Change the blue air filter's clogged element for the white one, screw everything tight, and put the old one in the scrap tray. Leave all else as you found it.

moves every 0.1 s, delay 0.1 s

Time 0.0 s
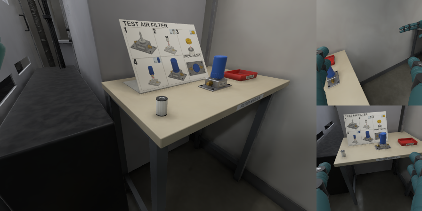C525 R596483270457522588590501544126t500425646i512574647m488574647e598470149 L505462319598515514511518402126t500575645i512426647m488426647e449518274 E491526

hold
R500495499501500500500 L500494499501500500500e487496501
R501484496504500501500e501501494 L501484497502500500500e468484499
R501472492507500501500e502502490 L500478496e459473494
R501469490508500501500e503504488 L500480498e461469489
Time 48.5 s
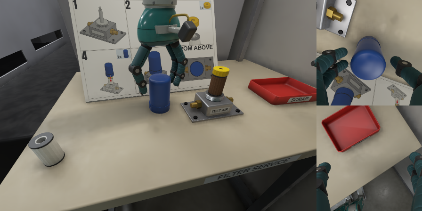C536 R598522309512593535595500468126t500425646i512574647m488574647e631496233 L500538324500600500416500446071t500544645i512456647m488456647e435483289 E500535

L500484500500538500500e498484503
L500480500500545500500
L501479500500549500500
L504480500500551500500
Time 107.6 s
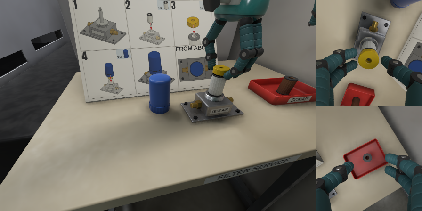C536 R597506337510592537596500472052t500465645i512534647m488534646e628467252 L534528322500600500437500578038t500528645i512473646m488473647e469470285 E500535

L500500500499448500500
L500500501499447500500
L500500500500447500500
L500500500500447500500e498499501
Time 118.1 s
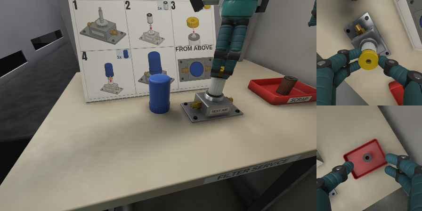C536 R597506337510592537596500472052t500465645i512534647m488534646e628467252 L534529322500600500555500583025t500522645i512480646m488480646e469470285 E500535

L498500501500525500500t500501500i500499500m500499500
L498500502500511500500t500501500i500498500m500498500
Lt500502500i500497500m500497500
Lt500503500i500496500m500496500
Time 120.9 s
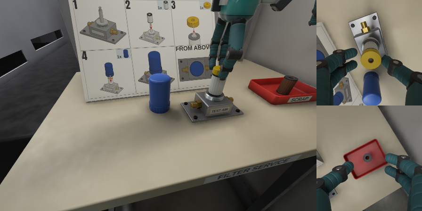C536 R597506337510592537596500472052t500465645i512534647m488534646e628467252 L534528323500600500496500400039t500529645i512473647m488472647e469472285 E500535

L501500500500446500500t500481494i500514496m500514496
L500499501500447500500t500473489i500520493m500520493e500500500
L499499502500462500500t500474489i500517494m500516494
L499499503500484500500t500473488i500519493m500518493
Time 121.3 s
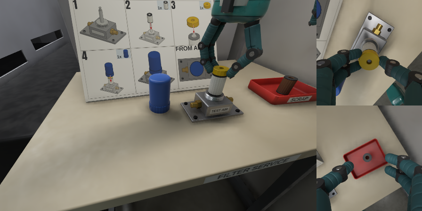C536 R597506337510592537596500472052t500465645i512534647m488534646e628467252 L534529322500600500570500429025t500523644i512481645m488481645e470474285 E500535

Lm500518494
hold
L499499503501501500500
L499499503501516500500
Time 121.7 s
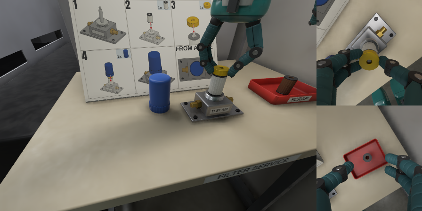C536 R597506337510592537596500472052t500465645i512534647m488534646e628467252 L534529322500600500579500439024t500522644i512482645m488481645e470474285 E500535

L498499503501536500500
L499499503500548500500
L499499503500552500500
L499499502500552500500
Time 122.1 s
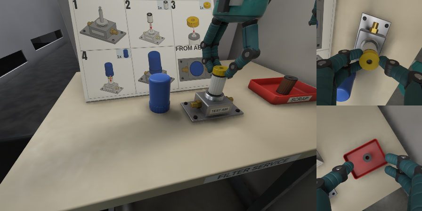C536 R597506337510592537596500472052t500465645i512534647m488534646e628467252 L534529322500600500527500404024t500523644i512482645m488482645e470473285 E500535

L499499502500551500500e498494501
L499499502501552500500
L499499502501552499500
L499499503500552500500
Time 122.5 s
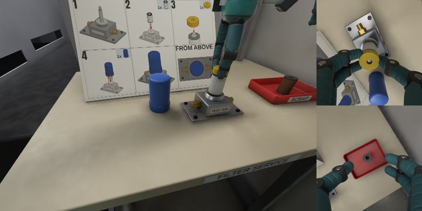C536 R597506337510592537596500472052t500465645i512534647m488534646e628467252 L534529322500600500452500412024t500522644i512482645m488482645e469472286 E500535

L499499503500552500500
L499499502500552500500
L499500502500552500500e500494500
L499500502501551500500
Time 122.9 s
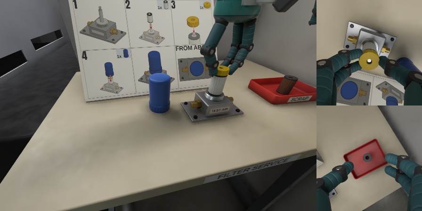C536 R597506337510592537596500472052t500465645i512534647m488534646e628467252 L534529322500600500407500462024t500522644i512481645m488482645e469472286 E500535

L499499502501551500500
L499499502500552500500
L499500502500552501500
L499500502501552500500
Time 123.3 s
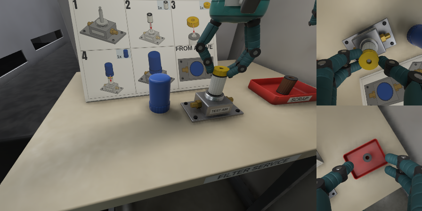C536 R597506337510592537596500472052t500465645i512534647m488534646e628467252 L534529322500600500407500538024t500522644i512481645m488481645e469471286 E500535

L499500502501552500500
L499500502501552500500e501495500
L499500502501552501500
L499500502501544501500
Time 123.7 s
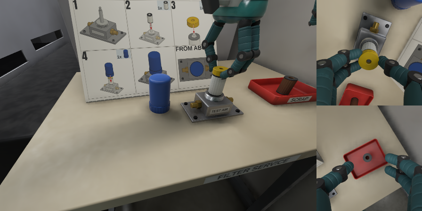C536 R597506337510592537596500472052t500465645i512534647m488534646e628467252 L534529322500600500461500592024t500521644i512481645m488481645e469470286 E500535

L499500502500534500500m500520492
L499500502500528500500
L499500502501527500500
L499499502501527500500
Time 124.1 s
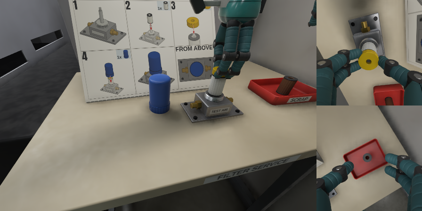C536 R597506337510592537596500472052t500465645i512534647m488534646e628467252 L534529322500600499510501599024t500521644i512481645m488481645e469470285 E500535

L498500502501526500500
L498500502501518501500
L498499502501508501500
hold
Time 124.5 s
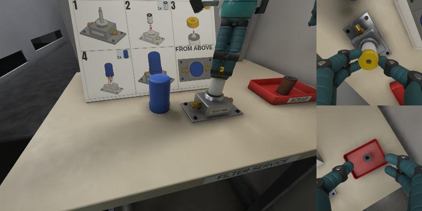C536 R597506337510592537596500472052t500465645i512534647m488534646e628467252 L534529322500600500540500592024t500521644i512481645m488481645e469470285 E500535

hold
L498500502500509500500
L498500502500518500500
L498500502501522500500e497496502
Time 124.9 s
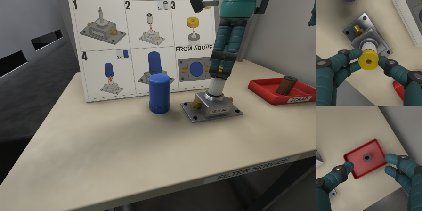C536 R597506337510592537596500472052t500465645i512534647m488534646e628467252 L534529322500600499549501587024t500521644i512481645m488481645e470470285 E500535

L498500502501523500500
L498499502501516500500
hold
hold
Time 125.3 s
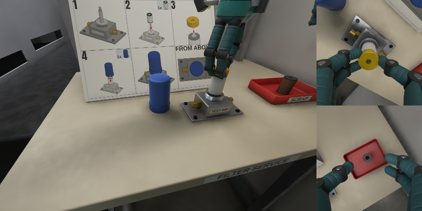C536 R597506337510592537596500472052t500465645i512534647m488534646e628467252 L534529322500600500570500572024t500521644i512481645m488481645e469469286 E500535

Lt500480492i500515495m500515494
Lt500493498i500505499m500505499
Lt500501500i500499500m500499500
Lt500502500i500498500m500498500
Lt500503500i500497500m500497500
Li500497500m500497500
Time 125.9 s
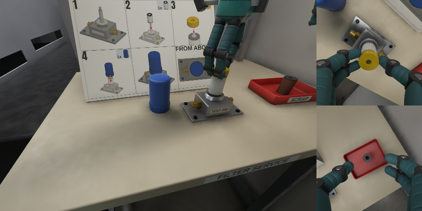C536 R597506337510592537596500472052t500465645i512534647m488534646e628467252 L534529322500600500570500572029t500524645i512479646m488478646e469469286 E500535

hold
Lt500500499
hold
Lt500501500i500498500m500498500
Lt500502501i500497500m500497500
Lt500503502i500497501
Lt500502501m500498501
L500500500500496500500
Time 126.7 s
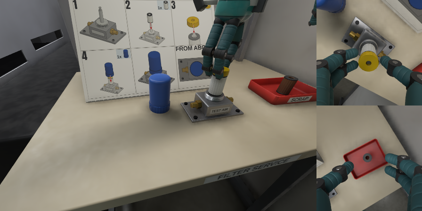C536 R597506337510592537596500472052t500465645i512534647m488534646e628467252 L534529323500600500570500572038t500528645i512473646m488473646e469469286 E500535

L500500500500477500500i500499500
L500500500499457500500
L500500500499447500500
L500500500500446500500
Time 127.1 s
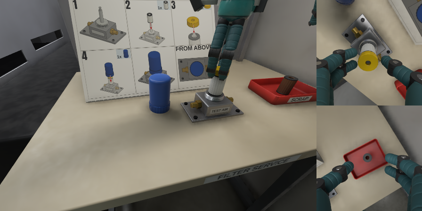C536 R597506337510592537596500472052t500465645i512534647m488534646e628467252 L534529323500600500541500591039t500528645i512473647m488472647e469469286 E500535

L500500500500446500500e499499500
L500500499500446500500
L500500500500445500500
L500501500500445500500m500501500
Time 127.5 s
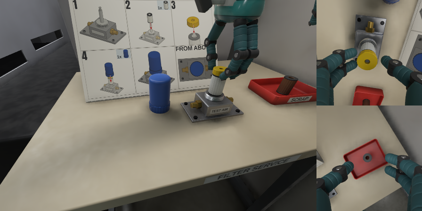C536 R597506337510592537596500472052t500465645i512534647m488534646e628467252 L534529323500600500461500592039t500528645i512472646m488472647e469470286 E500535

L500500500500446500500t500494499i500504499m500505499e500499500
L500499500500446500500t500497500i500503500m500504500
L500499500500445500500t500496500i500504500m500505500
L500501500499449500500t500496500i500504500m500505500
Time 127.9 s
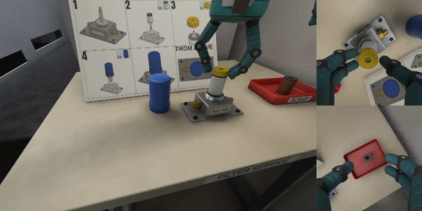C536 R597506337510592537596500472052t500465645i512534647m488534646e628467252 L534529323500600500406500533033t500525645i512474646m488475646e469470285 E500535

L500500500500469500500t500496500i500504500m500505500
L500500500500489500500t500501500i500501500m500504500
Lt500490497i500507498m500507498
Lt500479491i500515495m500515494
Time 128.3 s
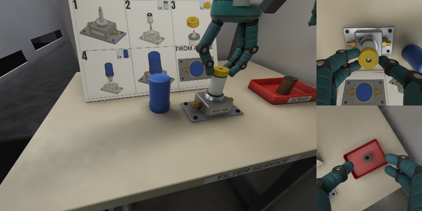C536 R597506337510592537596500472052t500465645i512534647m488534646e628467252 L534529323500600500401500484028t500524645i512477646m488480647e469471285 E500535

L500500500500502500500t500477490i500517494m500516493
L500500500500509500500t500481492i500514495m500513495
L500500500500518500500t500480492i500516495m500514495
L500499500500523500500
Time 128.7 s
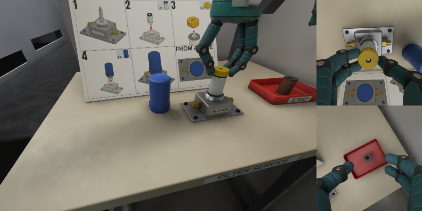C536 R597506337510592537596500472052t500465645i512534647m488534646e628467252 L534529323500600500401500490024t500521644i512478646m488482646e469471285 E500535

L500499500500523500500
L500500500500515500500
Lt500480492i500517494m500516494
Lt500477490i500520493m500518493
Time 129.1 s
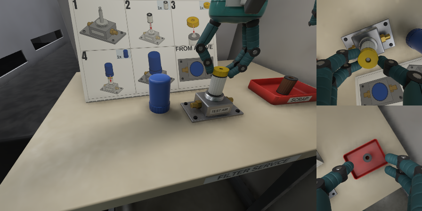C536 R597506337510592537596500472052t500465645i512534647m488534646e628467252 L534529323500600500402500520024t500521644i512478646m488481646e469471285 E500535

Lt500474488i500522492m500520492
L500499500500502500500t500473487i500523491m500521491
L500499500500511500500
L500499500500520500500e499496501
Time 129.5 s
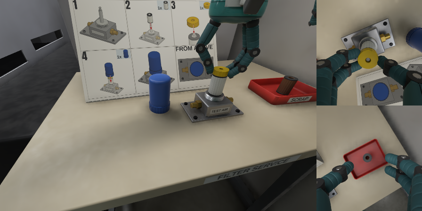C536 R597506337510592537596500472052t500465645i512534647m488534646e628467252 L534529323500600500402500521023t500520644i512478646m488482646e469471285 E500535

L500499499501525500500
L500499499501524500500
L499500499500515500500
hold
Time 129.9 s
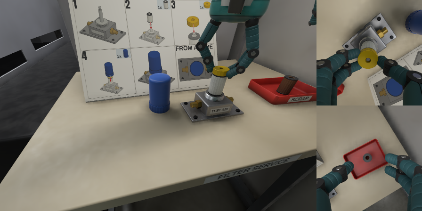C536 R597506337510592537596500472052t500465645i512534647m488534646e628467252 L534529323500600501415500552023t500520644i512478646m488482646e469470286 E500535

hold
L499499499t500480491i500518494m500516494
Lt500493498i500506499m500506499
Lt500501500i500499500m500499500
Lt500502500i500498500m500498500
Lt500503500i500497500m500497500
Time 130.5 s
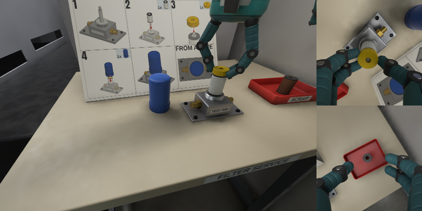C536 R597506337510592537596500472052t500465645i512534647m488534646e628467252 L534529323500600500417500556026t500522645i512477646m488480647e469470286 E500535

Lt500503500i500496500m500496500
Lt500512500i500489500m500485499
Lt500520500i500481500m500475499
Lt500522501i500480500m500477500
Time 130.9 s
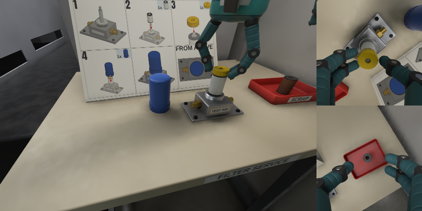C536 R597506337510592537596500472052t500465645i512534647m488534646e628467252 L534529323500600500417500556037t500527645i512472647m488474647e469470286 E500535

Lm500486500
hold
hold
hold
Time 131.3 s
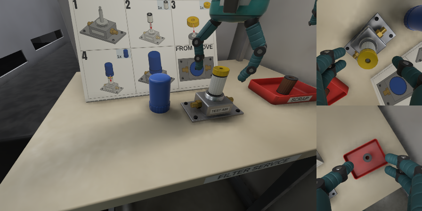C536 R597506337510592537596500472052t500465645i512534647m488534646e628467252 L534529323500600500417500556080t500549646i512452647m488452646e469470286 E500535

hold
L500499500
L500496500500497500500
L500493500500493500500
L500488500500488500500
L498484500500483500500
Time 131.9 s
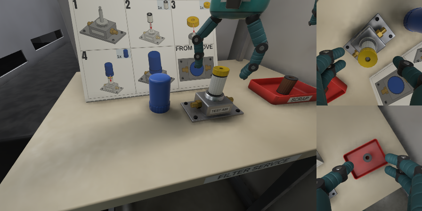C536 R597506337510592537596500472052t500465645i512534647m488534646e628467252 L534527323500600500414500552080t500549646i512452647m488452646e469470286 E500535

L491484500500478500500
L482488501500475500500
L471495502499473500500e469498508
L463502502499473500500
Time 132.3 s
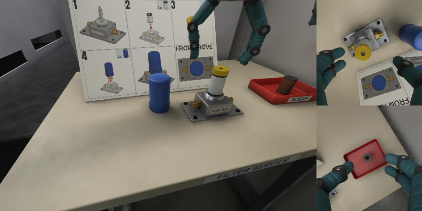C536 R597506337510592537596500472052t500465645i512534647m488534646e628467252 L530521323500600501402500522080t500549646i512452647m488452646e464467288 E500535

L458506502500474500500
L456508501500475500500
L460507502499477500500
L466506502499480500500
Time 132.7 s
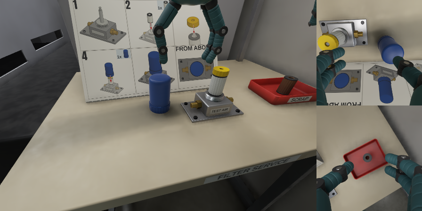C536 R597506337510592537596500472052t500465645i512534647m488534646e628467252 L512523323500600501402500482080t500549646i512452647m488452646e445470291 E500535

L476504501500485500500
L485503500500491500500
L494502500499496500500
hold
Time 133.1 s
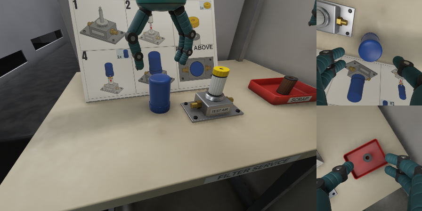C536 R597506337510592537596500472052t500465645i512534647m488534646e628467252 L500525324500600501408501460080t500549646i512452647m488452646e434472290 E500535

hold
L500499500
hold
hold
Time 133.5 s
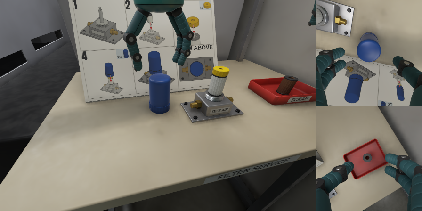C536 R597506337510592537596500472052t500465645i512534647m488534646e628467252 L500525324500600500409500459080t500549646i512452647m488452646e434473290 E500535

L500503500
L500507500
L500513500
L500516501t500495499i500504500m500505500
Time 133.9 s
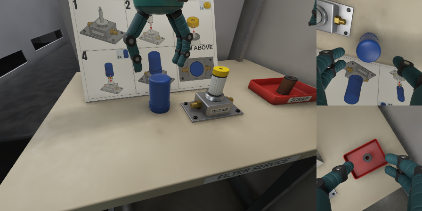C536 R597506337510592537596500472052t500465645i512534647m488534646e628467252 L500526324500600500409500459080t500549646i512452647m488452646e434473290 E500535

L500518500i500505500
L500519500i500505500m500505500
L500517500t500498500i500505500m500505500e500505499
L500513500t500497500i500502500m500503500
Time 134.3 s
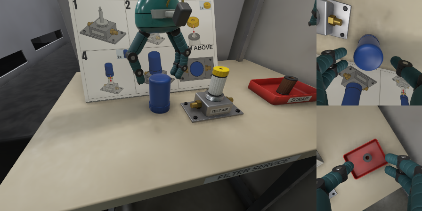C536 R597506337510592537596500472052t500465645i512534647m488534646e628467252 L500535324500600500409500459071t500544645i512457647m488457646e434478290 E500535

L500509500t500488500i500508500m500508500
L500506500t500495500i500505500m500505500
Lt500496500i500505500m500504500
L500500500t500492499i500506499m500507499
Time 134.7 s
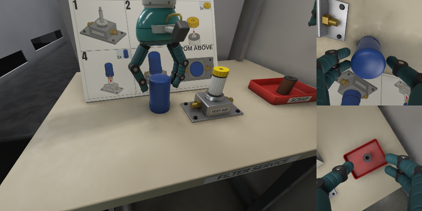C536 R597506337510592537596500472052t500465645i512534647m488534646e628467252 L500539324500600500409500459057t500537645i512463647m488463646e434479289 E500535

Lt500497500i500503500m500503500
Lt500496500i500505500m500505500
Lt500501501i500504501m500504501
Li500505500
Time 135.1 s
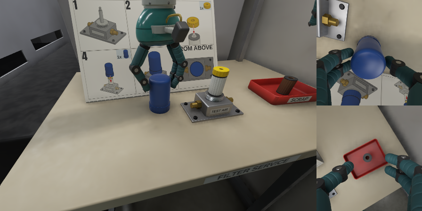C536 R597506337510592537596500472052t500465645i512534647m488534646e628467252 L500539324500600500409500459048t500533645i512468647m488468647e434479289 E500535

Lt500495500i500503500m500503500
Lt500485497i500509498m500509498
Lt500477493i500515496m500515496
Lt500476492i500518495m500517495
Lt500475492i500520495m500520495
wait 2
L500497500500498500500m500519495
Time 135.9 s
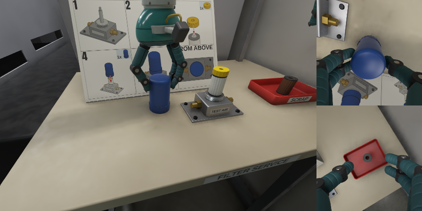C536 R597506337510592537596500472052t500465645i512534647m488534646e628467252 L500539324500600500409500459043t500530645i512470646m488470646e434479289 E500535

L500492500500494500500
L500484500500485500500
L500478500500475500500
L500473500500465500500
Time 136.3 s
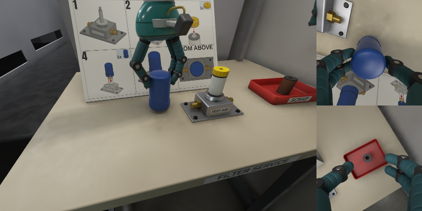C536 R597506337510592537596500472052t500465645i512534647m488534646e628467252 L500535324500600500414500449043t500530645i512470646m488470646e434478289 E500535

L501469500500457500500
L505469500500453500500
L510470499499451500500e511484502
L517472499499451500500
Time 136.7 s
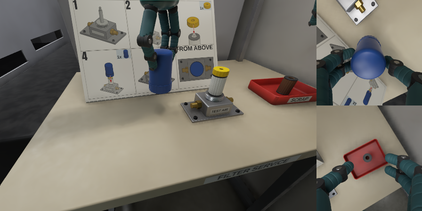C536 R597506337511592537596500472052t500465645i512534647m488534646e628467252 L501522324500600500460500408043t500530645i512470646m488470646e435473290 E500535

L522474499500450500500
L527477498500450500500
L529480499500451500500
L529486499500451500500
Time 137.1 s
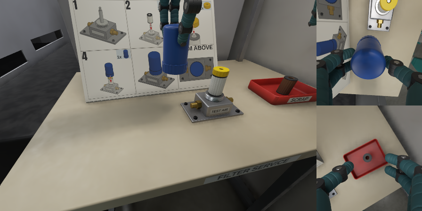C536 R597506337511592537596500472052t500465645i512534647m488534646e628467252 L510511324500600500534500406043t500530645i512470646m488470646e445467291 E500535

L530491498500450500500e530491496
L529497498500450500500e530493495
L528501499500452500500e530496493
L525501499500457500500
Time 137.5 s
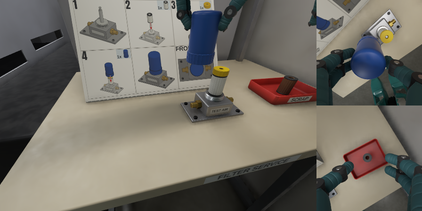C536 R597506337511592537596500472052t500465645i512534647m488534646e628467252 L523507323500600500590500456043t500530645i512470646m488470646e459463289 E500535

L521502499501463500500
L516502499501473500500
L509500500500483500500
L504500500500492500500
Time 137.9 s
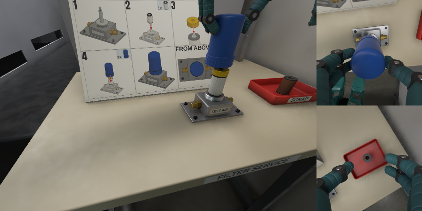C536 R597506337511592537596500472052t500465645i512534647m488534646e628467252 L533508322500600500600500510043t500530645i512470646m488470646e469462285 E500535

L501500500
hold
hold
L500501500
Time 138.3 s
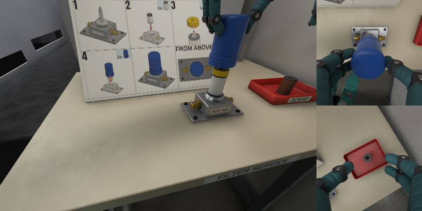C536 R597506337510592537596500472052t500465645i512534647m488534646e628467252 L534508323500600500599500517043t500530645i512470646m488470646e471462285 E500535

L500503499
L501506498
L501510499
L501515499
